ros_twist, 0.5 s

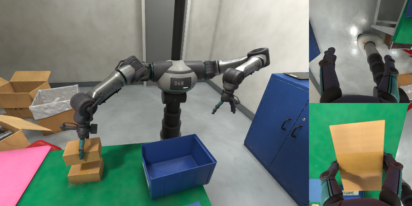R 401 -429 925, 7 -20 -98, -99 -11 -5, 64, tips 0 -38 97, 8 37 97, -8 37 97. L 270 170 951, 0 0 -100, 0 -100 0, 83, tips 0 50 96, 8 -49 97, -8 -49 97. Camera 808 -233 1322, -86 12 -49, 13 99 1

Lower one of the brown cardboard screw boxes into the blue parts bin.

right_twist: {linear: {x: 0.016, y: 0.164, z: 0.060}, angular: {x: 0.01, y: 0.00, z: 0.73}}
right_gripper: {position: 0.049}
right_thumb: {thumb_x: 0.000, thumb_y: 0.000, thumb_z: 0.000}
right_index: {index_x: 0.000, index_y: 0.000, index_z: 0.000}
right_middle: {middle_x: 0.000, middle_y: 0.000, middle_z: 0.000}
left_twist: {linear: {x: 0.000, y: 0.000, z: 0.000}, angular: {x: 0.00, y: 0.00, z: 0.00}}
left_gripper: {position: 0.083}
left_thumb: {thumb_x: 0.000, thumb_y: 0.000, thumb_z: 0.000}
left_index: {index_x: 0.000, index_y: 0.000, index_z: 0.000}
left_middle: {middle_x: 0.000, middle_y: 0.000, middle_z: 0.000}
